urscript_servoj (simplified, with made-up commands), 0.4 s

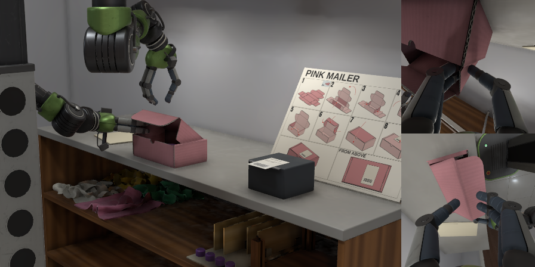R joints -43 -11 116 -29 -78 -128, 377 -8 185, 1 6 -100, -99 16 0, 30, tips 0 -24 146, 12 23 147, -12 23 146. L joints -41 -25 76 -106 -53 40, 396 97 83, 86 -48 -16, 47 88 -13, 0, tips 0 7 144, 12 -7 146, -12 -10 146. Torso joints 827. Base. Camera -735 -1424 476, 65 73 -21, 75 -67 0
right: servoj([-0.7518, -0.1849, 2.0245, -0.5089, -1.3588, -2.2260])
right: rq_move(195)
right: set_thumb([0.000, -0.024, 0.146])
right: set_index([0.012, 0.023, 0.147])
right: set_middle([-0.012, 0.023, 0.146])
left: servoj([-0.7126, -0.4330, 1.3240, -1.8447, -0.9332, 0.6951])
left: rq_move(255)
left: set_thumb([0.000, 0.007, 0.144])
left: set_index([0.012, -0.007, 0.146])
left: set_middle([-0.012, -0.010, 0.146])
set_torso([0.827])
set_base([0.000, 0.000, 0.0000])

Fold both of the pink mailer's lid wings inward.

right: servoj([-0.7348, -0.0989, 1.8848, -0.4006, -1.3415, -2.3914])
right: rq_move(194)
left: servoj([-0.7085, -0.4322, 1.3208, -1.8510, -0.9298, 0.6973])
left: set_thumb([0.000, -0.003, 0.140])
left: set_index([0.012, 0.012, 0.135])
left: set_middle([-0.012, 0.001, 0.141])
set_base([0.000, 0.000, 0.0003])
